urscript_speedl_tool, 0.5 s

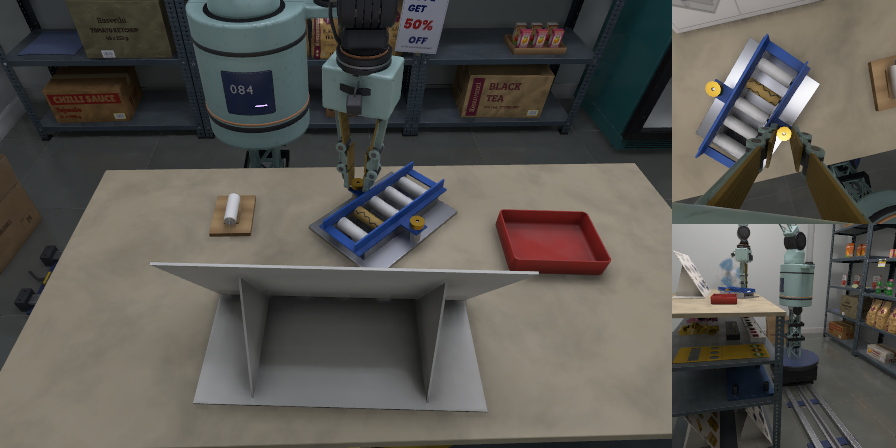R 48 575 705, 1 100 0, -93 1 36, 26. Base. Camera 1495, 0 71 70, 100 -1 0

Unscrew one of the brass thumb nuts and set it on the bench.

speedl(in_tool([0.001, 0.002, -0.002, 0.00, -0.01, -1.56]), a=5)
rq_move(225)
set_base([0.000, 0.000, 0.000])
